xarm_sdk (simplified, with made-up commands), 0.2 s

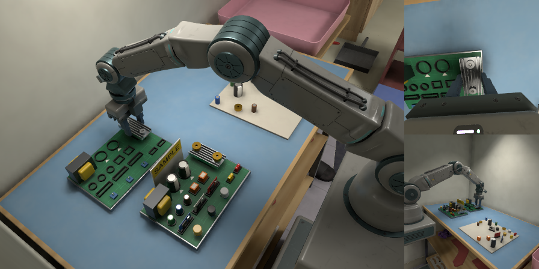R 730 79 53, 0 0 -100, -6 -100 0, 43. Base. Camera 164 503 774, 39 -52 -76, -84 -54 -6
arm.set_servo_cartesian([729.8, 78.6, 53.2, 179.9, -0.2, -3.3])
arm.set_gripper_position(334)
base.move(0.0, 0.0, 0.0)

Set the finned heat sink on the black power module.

arm.set_servo_cartesian([729.9, 78.7, 47.0, 179.9, -0.3, -3.3])
arm.set_gripper_position(256)
base.move(0.2, 0.0, 0.0)
